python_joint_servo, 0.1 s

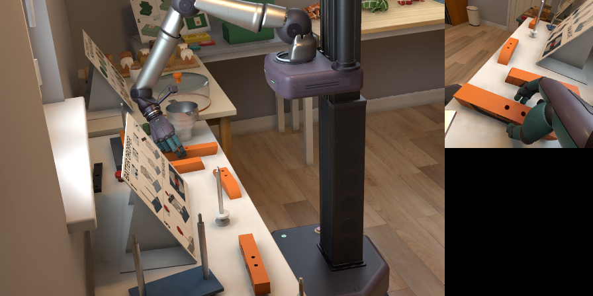R joints 13 73 1 74 32 69 -118, 467 -3 789, -42 -1 -91, -3 100 0, 45, tips 15 18 124, 23 77 125, 6 77 125, -10 40 66, -22 39 60. Torso joints 753. Base. Camera 580 1911 1668, -12 -90 -42, -98 17 -8
arm.servo_j([0.227, 1.282, 0.012, 1.298, 0.554, 1.197, -2.051])
arm.gripper.move(0.045)
arm.move_thumb(0.015, 0.018, 0.124)
arm.move_index(0.023, 0.077, 0.125)
arm.move_middle(0.006, 0.077, 0.125)
arm.move_ring(-0.010, 0.040, 0.066)
arm.move_little(-0.022, 0.039, 0.060)
torso.move(0.753)
base.move(0.000, 0.000, 0.000)

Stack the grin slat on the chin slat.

arm.servo_j([0.229, 1.296, 0.015, 1.292, 0.554, 1.186, -2.056])
arm.gripper.move(0.046)
arm.move_thumb(0.015, 0.016, 0.124)
arm.move_index(0.023, 0.077, 0.126)
arm.move_middle(0.006, 0.078, 0.125)
arm.move_ring(-0.010, 0.040, 0.067)
